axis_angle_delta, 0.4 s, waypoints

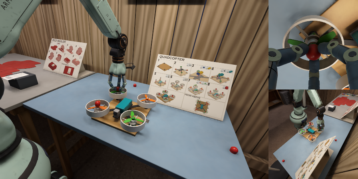R 454 -96 90, 0 -1 -100, -95 -32 0, 18, tips 0 -17 146, 16 8 146, -13 10 145. Base. Camera -109 -419 406, 83 33 -45, 40 -92 7

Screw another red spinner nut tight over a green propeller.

position: 0.0 0.0 1.2; rotation: 0.03 0.12 -0.99 0.3; gripper: 3.0; thumb: 0.0 -0.7 0.1; index: 0.6 0.4 0.1; middle: -0.7 0.3 0.0
base: 0.0 0.0 0.0
